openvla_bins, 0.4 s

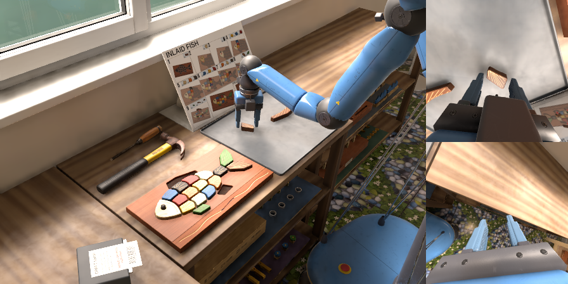R 658 -364 1653, -20 44 87, 17 -86 48, 42. L 123 -70 1529, -1 81 59, -100 5 -8, 57. Base. Camera 876, 1 -81 -59

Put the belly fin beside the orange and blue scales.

128 128 128 128 128 128 113 128 129 129 128 128 128 155 128 128 128
